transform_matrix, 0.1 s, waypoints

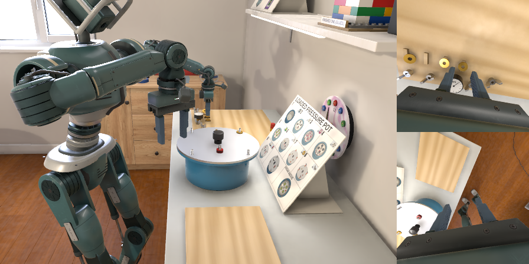R 444 -202 294, 0 0 -100, -51 -86 0, 58. L 242 631 61, 0 0 -100, 40 -92 0, 38. Base. Camera 787 -902 635, -33 86 -39, 93 37 1
right matrix: 0.862 -0.507 -0.003 0.444 -0.507 -0.862 0.002 -0.202 -0.004 0.000 -1.000 0.294; gripper: 0.058
left matrix: 0.918 0.397 0.000 0.242 0.397 -0.918 0.003 0.631 0.001 -0.003 -1.000 0.061; gripper: 0.038
base: 0.000 0.000 0.000

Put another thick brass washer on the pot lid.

right matrix: 0.865 -0.502 0.001 0.444 -0.502 -0.865 0.001 -0.202 0.000 -0.002 -1.000 0.295
left matrix: 0.912 0.411 -0.005 0.244 0.411 -0.912 -0.002 0.631 -0.005 -0.001 -1.000 0.045
